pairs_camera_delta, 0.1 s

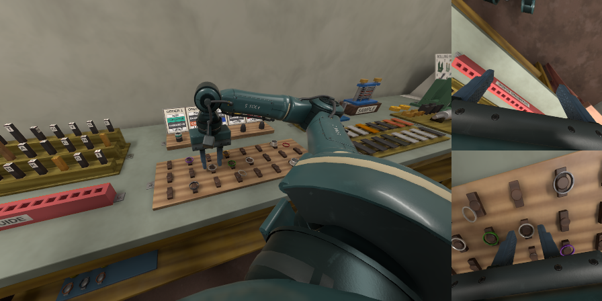R -45 41 486, 0 82 58, -96 17 -24, 38. L -426 82 101, 0 82 57, -67 42 -61, 110. Base. Head -48 35. Camera 332, 0 -82 -57

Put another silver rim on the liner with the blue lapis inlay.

R: position x=+0 y=+5 z=+3 rotation rx=+0.0 ry=+0.0 rz=+0.1 | L: position x=+0 y=+0 z=+0 | base forward=+0 left=+0 turn_left=+0.0
